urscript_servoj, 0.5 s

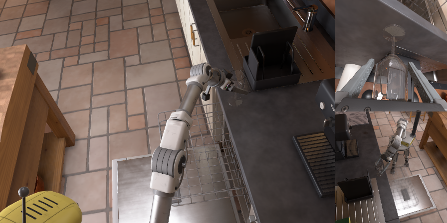R joints -23 45 -9 43 -24 58 46, 764 140 475, 66 -25 -71, 36 93 0, 80. Torso joints 75. Camera -34 -260 1386, 45 47 -76, 61 -78 -12
servoj([-0.3954, 0.7889, -0.1624, 0.7429, -0.4126, 1.0121, 0.7948])
rq_move(0)
set_torso([0.075])

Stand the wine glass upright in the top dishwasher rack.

rq_move(26)
